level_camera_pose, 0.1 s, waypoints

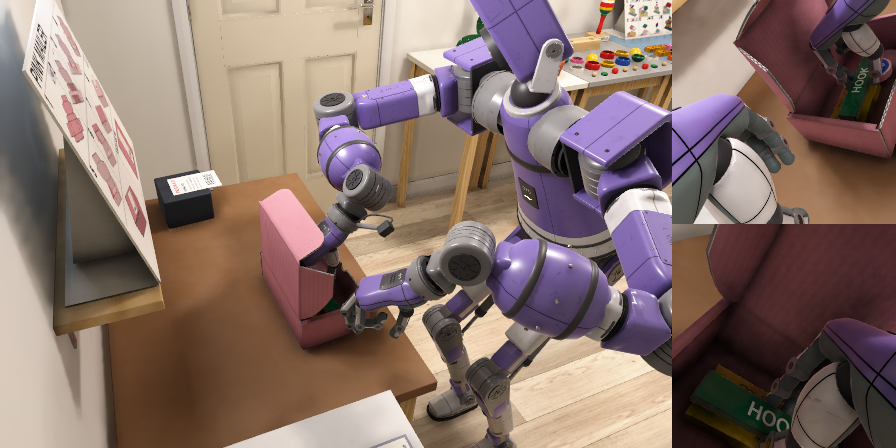R -30 691 738, -6 100 -2, -90 -6 -43, 21, tips 14 17 125, 24 52 126, 6 53 126, -10 42 56. L 80 625 577, -4 100 2, 97 4 -23, 42, tips 15 -18 124, 23 -75 125, 6 -75 125, -10 -41 66. Base. Camera 1538, 1 59 81, 100 -2 0
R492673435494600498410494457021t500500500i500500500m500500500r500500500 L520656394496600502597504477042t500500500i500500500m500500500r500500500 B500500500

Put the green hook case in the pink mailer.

R492676435494600497410493457007t502519497i497490496m499493496r500499501 Lr500500498
